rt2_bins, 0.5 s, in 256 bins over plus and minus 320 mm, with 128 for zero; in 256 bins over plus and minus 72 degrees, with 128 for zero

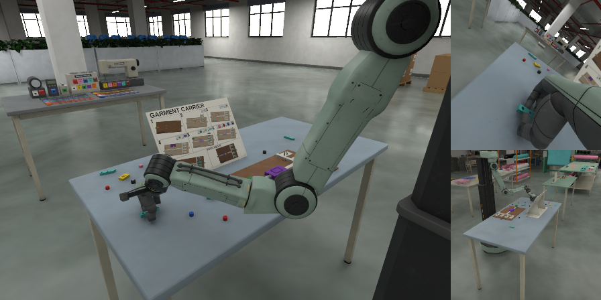R 518 393 849, 7 0 -100, 100 -2 7, 2, tips 22 40 127, 24 69 130, 8 53 86, -13 48 76. Base. Camera -221 556 1387, 78 -49 -40, -53 -85 0

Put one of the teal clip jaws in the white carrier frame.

0 133 107 144 128 128 129 255 128 129 128 128 127 128 128 128 125 128 128 126 128 128 128
